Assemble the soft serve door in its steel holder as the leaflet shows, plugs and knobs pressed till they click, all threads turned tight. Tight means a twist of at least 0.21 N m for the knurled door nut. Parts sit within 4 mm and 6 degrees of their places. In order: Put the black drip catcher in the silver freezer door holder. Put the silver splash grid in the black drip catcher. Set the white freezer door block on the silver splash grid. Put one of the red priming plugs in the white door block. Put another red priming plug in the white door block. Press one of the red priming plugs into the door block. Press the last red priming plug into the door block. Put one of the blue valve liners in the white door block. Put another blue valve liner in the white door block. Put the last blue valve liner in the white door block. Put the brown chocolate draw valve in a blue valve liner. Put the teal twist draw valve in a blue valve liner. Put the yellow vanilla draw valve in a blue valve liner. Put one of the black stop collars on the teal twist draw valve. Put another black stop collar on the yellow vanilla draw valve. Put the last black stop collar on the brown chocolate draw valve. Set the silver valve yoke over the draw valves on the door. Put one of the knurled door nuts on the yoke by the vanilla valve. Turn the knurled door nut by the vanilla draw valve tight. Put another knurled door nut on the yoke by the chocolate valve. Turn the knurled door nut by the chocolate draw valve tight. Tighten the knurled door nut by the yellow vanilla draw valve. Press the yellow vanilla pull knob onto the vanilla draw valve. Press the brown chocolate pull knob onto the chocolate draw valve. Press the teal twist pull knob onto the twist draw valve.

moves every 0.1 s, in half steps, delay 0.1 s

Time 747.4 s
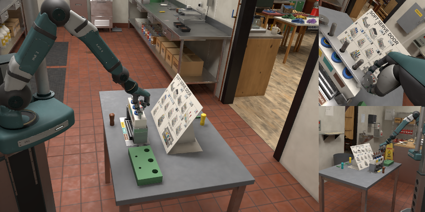C530 R487670541501600500587499549008t503530623i523562626m507545569e412552495

Ri495490497
Rt513508499
Rt511503500i499496499
Rt511495501i499504500
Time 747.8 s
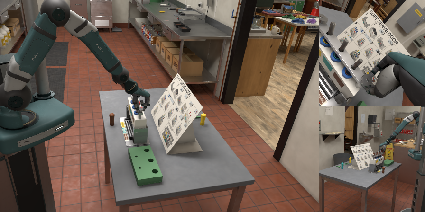C530 R487670541501600500587499549010t506529623i515561625m507545569e412552495

Rt512492501i499508500
hold
Rt502497500i500503500
Ri501501500
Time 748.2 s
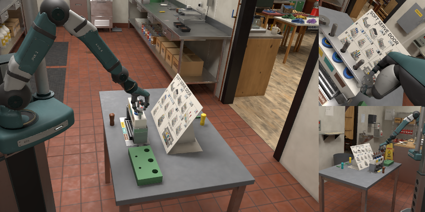C530 R486669541501600500587499549021t517521624i515568625m507545569e411552495

Rt498499500
Rt500501500i500501500
Rt499502500i499502500m500500502
hold
Ri500499500m500499505
Rt499504500i500494500
hold
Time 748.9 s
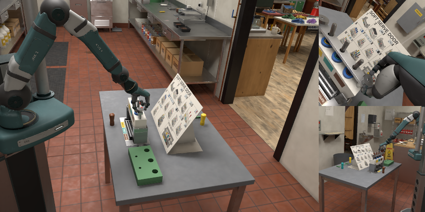C530 R486669541501600500587500549021t516522624i515570625m507544572e411552495

Rt500504500i500494500
Rt500499500i501494500
Rt500503500i501496499m500500499
Rt500508499i501493498m500500497
Rt501512498i501490497
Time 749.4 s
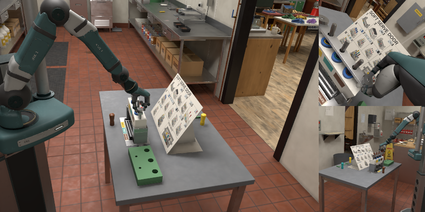C530 R486669541501600500587499549016t515523624i515564626m507544574e411552495

Rm500500497
Rt501512497i502488497m500500497
Rm500500497
Rm500500497
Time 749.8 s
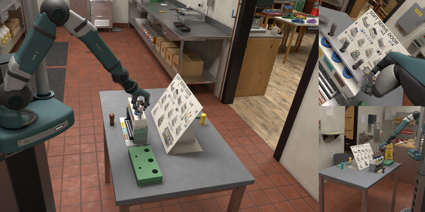C530 R486669541500600500587500549014t515525624i515564626m507544570e411552495

hold
Rm500500497
hold
Rm500500497
hold
Rm500501497
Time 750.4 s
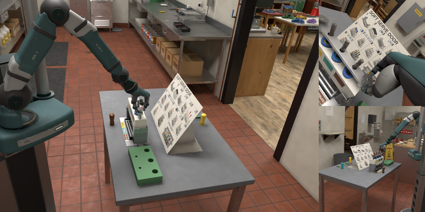C530 R486669541501600500587499549014t515525624i515564626m507544565e411552495

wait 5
Rt500509498i501491498m500500501
Rt500499500i500501500m500500502
Rt500495500i501505500m500500503
Rt495496500i505504500
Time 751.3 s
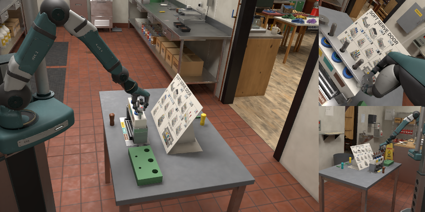C530 R486669541501600500587499549016t515524624i515565626m507545564e411552495

Rt489500500i511500500m500500502
Rt484506500i514495500m500500502
Rt486508500i512492500
Rt494509500i505492499m500500502
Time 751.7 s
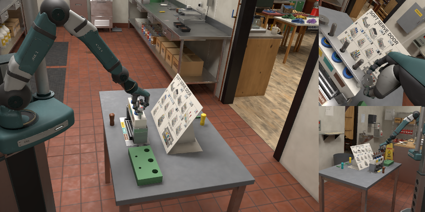C530 R486669541501600500587499549018t504523625i526566626m507545566e411552495

Rt504511499i498490498
Rt509512499i493488497
Rt510507500
Rt510505500
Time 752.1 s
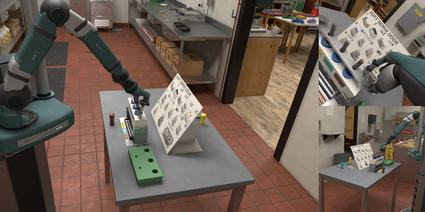C530 R486669541501600500587500549004t500533624i531558626m507545568e411552495

Ri494491497m500500501
Rt511505499i493491496
Rt512505498i491492496
Rt514506498i491492496
Rt515507498i492491496
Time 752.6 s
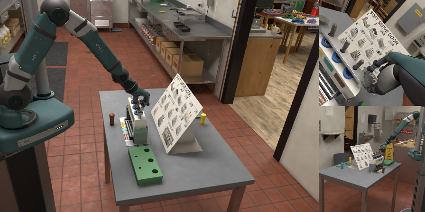C530 R486669541501600500587499549007t501531624i526560626m507545569e411552495

Rt516507499i495490497
Rt516508499i497489497
Rt512495501i497502500
Rt512493501i498505500
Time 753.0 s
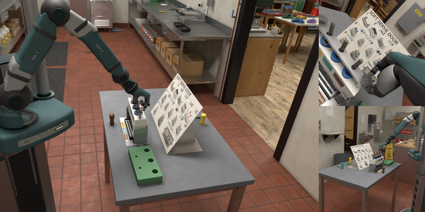C530 R487669541501600500587499549009t505529623i517561626m507545569e412552495

Rt511492501i499507500
Rt501496500i501504500
Rt491499500i508501500
Rt484504500i514496500
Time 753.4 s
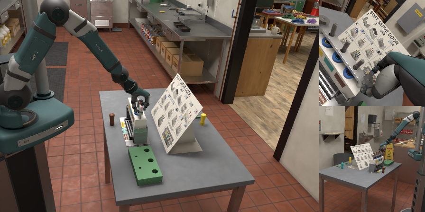C530 R486669541501600500587499549021t516521624i515568626m507545569e411552495

Rt484508500i516492500
Rt490509500i509492500
Rt500510500i501490499
Rt507512499i494488497
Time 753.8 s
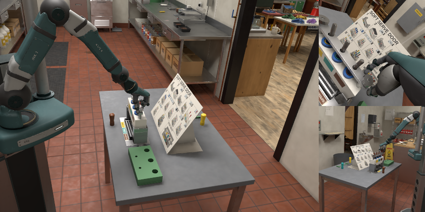C530 R486669541501600500587500549012t498527625i532562626m507545569e411552495

Rt510512499i493488497
Rt509506500i493491497
Rt510505500
Rt511505499i493491496
Rt512505498i493492496
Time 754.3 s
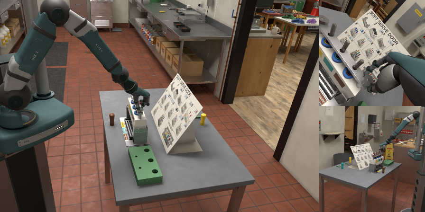C530 R486669541501600500587499549005t501532624i529559626m507545569e411552495

Rt514506498i492492496
Rt515506498i492491496
Rt515507498i493490496
Rt515508499i495490497
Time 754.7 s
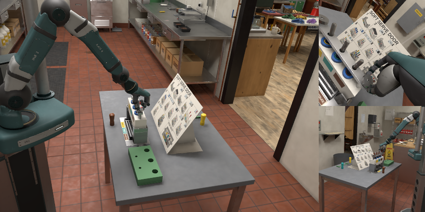C530 R487670541501600500587499549009t503530623i522562626m507545569e412552495

Rt516509498
Rt512505499i500493498
Rt511498501i499501500
Rt511492501i499507500
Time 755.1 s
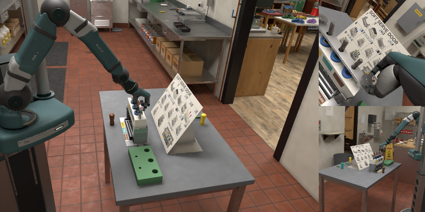C530 R487670541501600500587499549010t506528623i516561626m507545569e412552495

hold
Rt504496500
Rt500498500
Rt499499500
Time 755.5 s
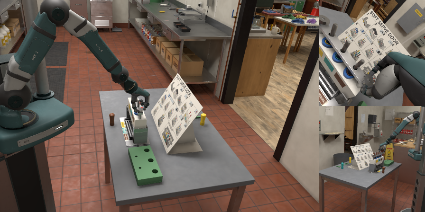C530 R486669541501600500587499549021t517521624i515568626m507545569e411552495

Rt500501500
Rt499501500i500502500m500500502
Rt499502501i500503500m499499504
Rm499499504
Ri500502500
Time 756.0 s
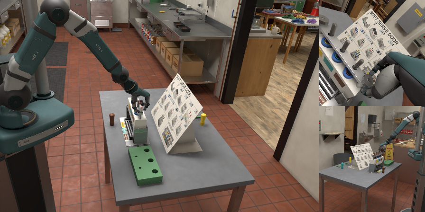C530 R486669541500600500587500549021t516521624i515570626m507544571e411552495

Rt500495501i501508501m500501505
Rt500483501i502519501m499508529
Rt500476500i504528500m498534547
Rt500475498i504522498m498556542
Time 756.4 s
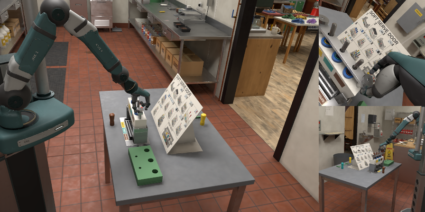C530 R486669541501600500587500549032t515516626i516580627m506544583e411552495

Ri502514497m499553521
Rt500489497i502506498m500525505
Rm500512499
Rm500505499
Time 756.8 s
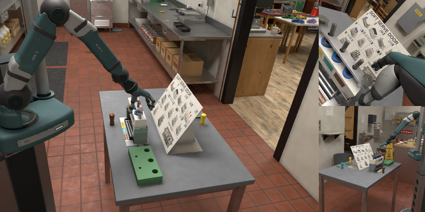C530 R486669541500600500587500549095t515491624i519600626m504601626e411552495

Rt500499500i501504499
Rt500499500
hold
hold
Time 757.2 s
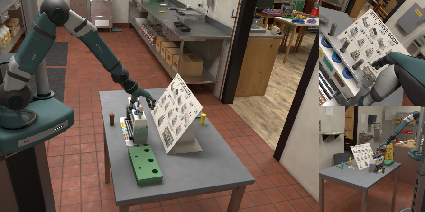C530 R486669541501600500587500549096t515488623i521605625m504606625e411552495

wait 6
Ri499500500m500495500
Ri497500500m500472496
Ri495500499m501447477
Rm502448460
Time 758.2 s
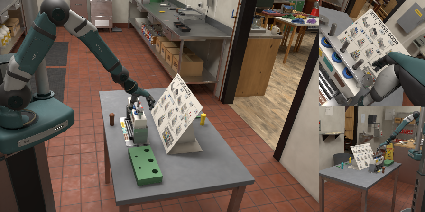C530 R486669541501600500587500549094t515488623i519606624m504586623e411552495

Rm502470456
Ri499503499m501490472
Rm500499490
Rm500499497
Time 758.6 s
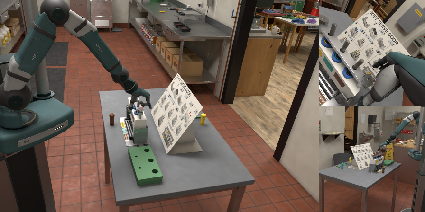C530 R486669541501600500587499549071t515487623i516603625m506544576e411552495

hold
hold
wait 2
R500484500
R498464504
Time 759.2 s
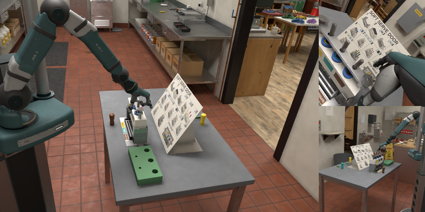C530 R486669541501600500587500549072t515488623i516606624m506543575e411552495

R496448516500498500500
R490448535500494500500t500511502i499495502
R483468571500486500500t500518502i499489502
R476490605500478500500t500516501i500489501
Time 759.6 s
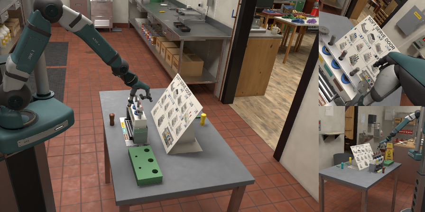C530 R485660544500600501586499551069t515490623i515604624m506543575e406549493

R470508622499476502500t500512500i500488500
R467514629500476500500t500512500i500490500
R465518629502476501500t500507500i500488500
R464520626502478501500t500506500i500489500
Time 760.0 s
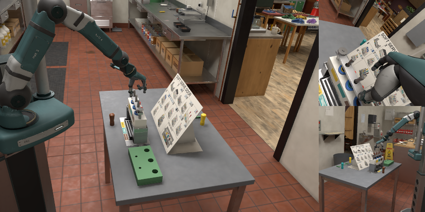C530 R480659568500600500577500564042t515509625i515588625m506543575e407552502

R468528612502482501500t500503500i500495500
R473534591502486501500i500495500
R483536556503492499500t500502500i500497500
R492532525503496499500t500501500
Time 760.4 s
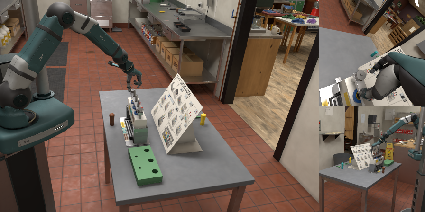C530 R474665590499600499567501574031t515515625i515579626m506543575e410560514

R494520508t500506499i500493499m500500498
Rt500501500i500498500m500500499
Ri500501500m500500501
Rt500499500m500500501
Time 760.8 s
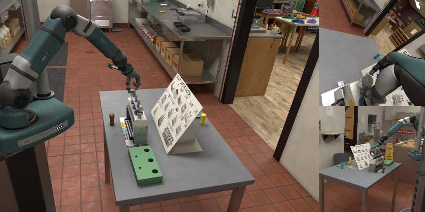C530 R472669594500600500566500575025t515518624i515573625m506543573e411562517

Ri500499500
R503504499t500504499i500494499m500500499
R503506497t500503500i500498500m500501500
R503504497t500504500i500497500
Rt500499500i500501500m500500501
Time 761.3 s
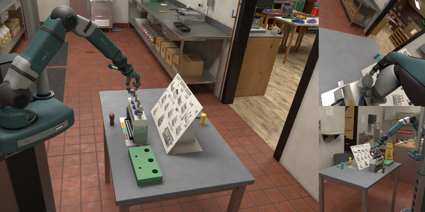C530 R473669593500600500566500575023t515520624i515572625m506543574e411562517

Rt500500501i500501500
Rt500499500
Rt500504500i500496500
Rt500505500
Rt500505500i500496500
Rt500504500i500496500
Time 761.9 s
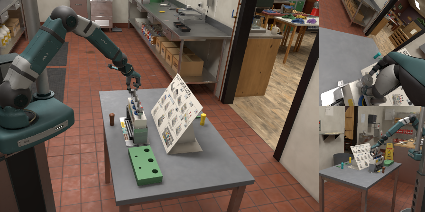C530 R473669593500600500566500575019t515523624i515570625m506543575e411562517

Rt500499500i500496500
Rt500499500i500496500
Rt500501500i499500500
Rt500506499i500497499m500500499
Rt501510498i501493498m500500497
Rt501511497i502490497
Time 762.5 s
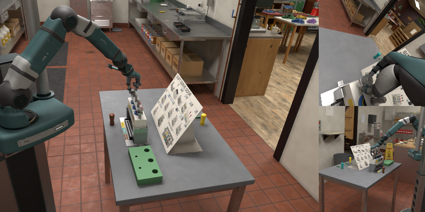C530 R473669593500600500566500575015t515525624i515566625m506543573e411562517

Rt501510498m500500497
Rt501510498m500500497
Rm500500497
Rm500500497
Rm500500497
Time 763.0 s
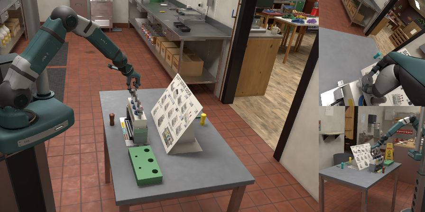C530 R473669593500600500566500575014t515526624i516565625m506544569e411562517

hold
Rm500500497
hold
R500502500500500500500
Rm500501498
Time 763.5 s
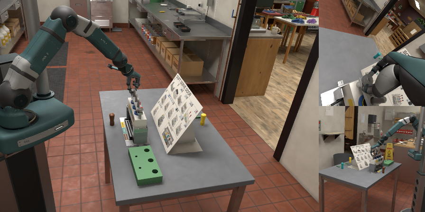C530 R473669593500600500566500575014t515526624i516565625m506544565e411562517

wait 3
Rt501505499i501495499m500500501
Rt500496500i500504500m500500503
Rt498495500i502505500
Rt492498500i507503500m500500503
Rt486503500i513497500
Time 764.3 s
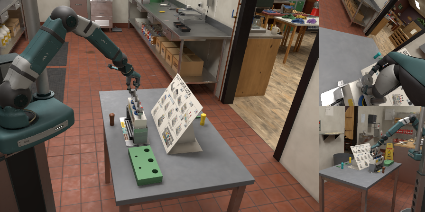C530 R473669593500600500566500575020t514522624i518569625m506545566e411563517

Rt485507500i515493500m500500502
Rt490509500i509492500
Rt498509500i501491499m500500502
Rt506511500i495489498
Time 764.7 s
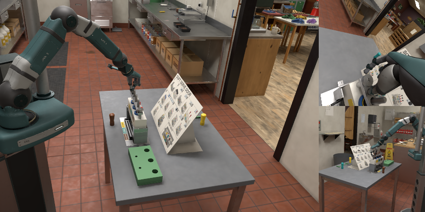C530 R473669593500600500566500575009t498529624i533562625m506544568e411563517

Rt509512499i493488497
Rt510507500i494491498
Rt510506499i494492497
Rt511505499i493492496m500500501
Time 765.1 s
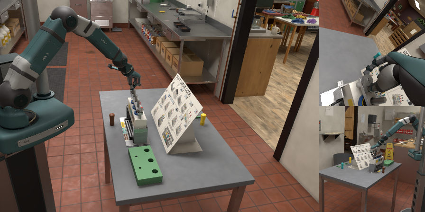C530 R473669593500600500566500575004t501533625i530559625m506544569e411563517

Rt512506498i493492496
Rt513506498i492493496
Rt514507498i492493497
Rt514508498i492492497
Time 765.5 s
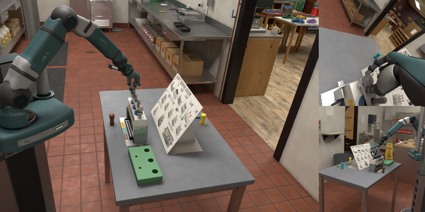C530 R473669594500600500566500575009t504530624i524562625m506544570e411563517

Rt515510498i494490497
hold
Rt509497501i497502500
Rt509494501i498505500
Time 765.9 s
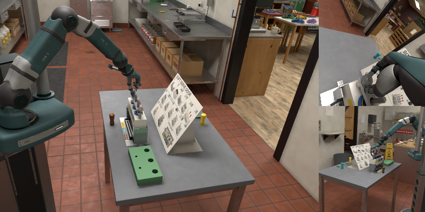C530 R473669593500600500566500575012t508528624i516564625m506544570e411563517

Rt508494500i499505499
Rt498497499i504503499
Rt488501500i511499500
Rt483506500i516495500
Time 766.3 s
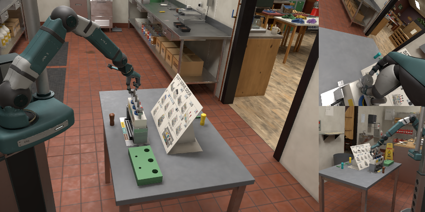C530 R473669593500600500566500575021t514521624i518569624m506544570e411563517

Rt485509500i513492500
Rt494510500i506492500
Rt503511500i498490499
Rt509512499i493488497
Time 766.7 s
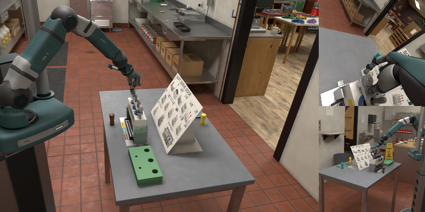C530 R473669593500600500566500575007t498531625i532561625m506544570e411563517

Rt511507499
hold
Rt510505499i494492497
Rt511505499i493492497
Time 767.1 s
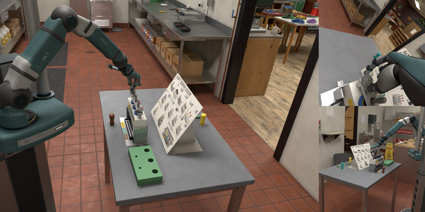C530 R473669593500600500566500575004t501533624i530559625m506544570e411563517

Rt513505498i492493496
Rt515506498i492493496
Rt516507498i493492496
Rt514509498i493491497
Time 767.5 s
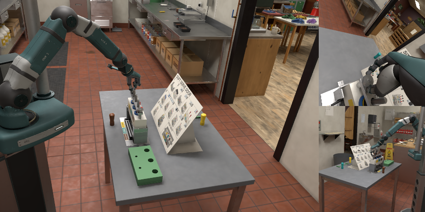C530 R473669594500600500566500575010t505529623i523563625m506544570e411563517

Rt514511498
Rt510498501i496501500
Rt509496501i498504500
Rt508494500i498505500
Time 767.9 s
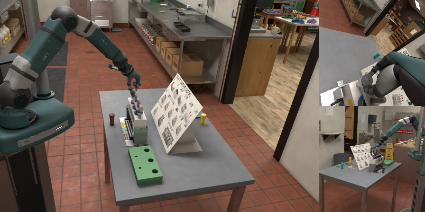C530 R473669593500600500566500575015t511525624i516565625m506544570e411563517

Rt500497500i501504500
Rt491499500i509501500
Rt484504500i515496500
Rt483508500i515492500
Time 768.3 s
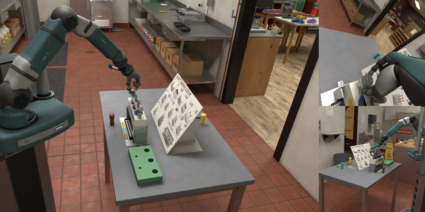C530 R473669593500600500566500575020t510522625i521569625m506544570e411563517

Rt490509500i508492500
Rt500511500i501491499
Rt508512499i495489497
Rt510512499i493488497
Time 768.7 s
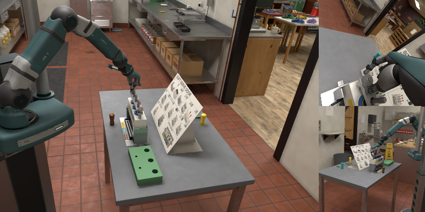C530 R473669593500600500566500575005t499532625i532559625m506544570e411563517

Rt510506499i494491497
Ri494492497
Rt511505499i494492496
Rt511505499i493492496
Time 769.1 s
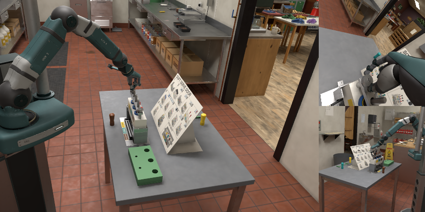C530 R473669593500600500566500575004t501533624i529559625m506544570e411563517

Rt513506499i493493497
Rt514506499i493493497
Rt515506499i494492497
Rt516507498i495491496
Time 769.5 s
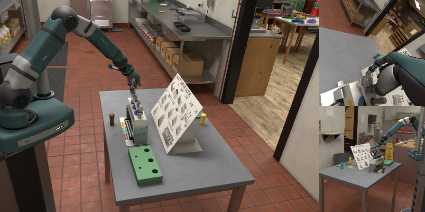C530 R473669594500600500566500575009t502530624i523562625m506544570e411563517

Ri496490497
Rt508507498i498493497
Rt506500500i499501499
Rt505494501i500506500
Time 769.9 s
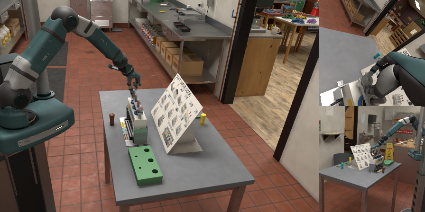C530 R473669593500600500566500575012t507528623i519563625m506544570e411563517

Rt505494501
Rt504496500
Rt503498500i498502500
Rt503499500
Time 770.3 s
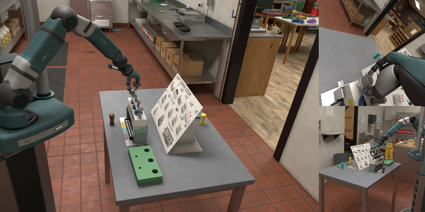C530 R473669593500600500566500575020t512522624i519569625m506544570e411563517

Rt499500500i501500500
Rt500501500i499501500m500500502
Rt501501500i498502500m500499504
hold
Rt501505501i498498501
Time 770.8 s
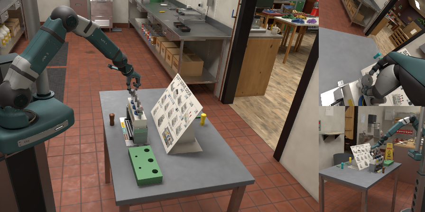C530 R473669593500600500566500575021t514522624i516571625m506544573e411563517

Rt501505500
Rt501505500i500496500
Rt500500499i500494500
Ri500494500
